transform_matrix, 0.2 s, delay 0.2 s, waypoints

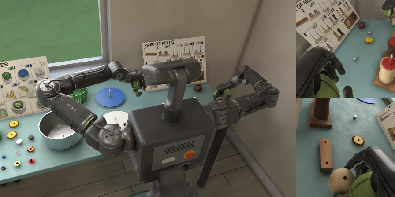R 341 -509 54, -28 15 -95, 48 88 -1, 30, tips 15 15 124, 16 76 125, 6 44 63, -10 41 57, -21 40 52. L 370 -26 217, -28 -28 -92, -71 70 0, 13, tips 18 -27 107, 17 -67 108, 6 -44 74, -10 -40 66, -22 -39 59. Base. Camera -544 342 1079, 68 -30 -67, -35 -94 6
right matrix: -0.830 0.482 -0.280 0.341 0.458 0.876 0.149 -0.509 0.317 -0.005 -0.948 0.054; gripper: 0.030; thumb: 0.015 0.015 0.124; index: 0.016 0.076 0.125; middle: 0.006 0.044 0.063; ring: -0.010 0.041 0.057; little: -0.021 0.040 0.052
left matrix: -0.642 -0.715 -0.276 0.370 -0.659 0.699 -0.276 -0.026 0.390 0.005 -0.921 0.217; gripper: 0.013; thumb: 0.018 -0.027 0.107; index: 0.017 -0.067 0.108; middle: 0.006 -0.044 0.074; ring: -0.010 -0.040 0.066; little: -0.022 -0.039 0.059
base: 0.000 0.000 0.000

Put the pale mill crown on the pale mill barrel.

right matrix: -0.879 0.376 -0.294 0.336 0.358 0.927 0.114 -0.453 0.315 -0.005 -0.949 0.139; gripper: 0.016; thumb: 0.016 0.033 0.121; index: 0.017 0.059 0.122; middle: 0.006 0.045 0.063; ring: -0.010 0.043 0.056
left matrix: -0.640 -0.717 -0.275 0.371 -0.662 0.697 -0.276 -0.026 0.390 0.006 -0.921 0.217; thumb: 0.017 -0.027 0.106; ring: -0.010 -0.041 0.065; little: -0.021 -0.039 0.059
base: 0.000 0.001 0.000
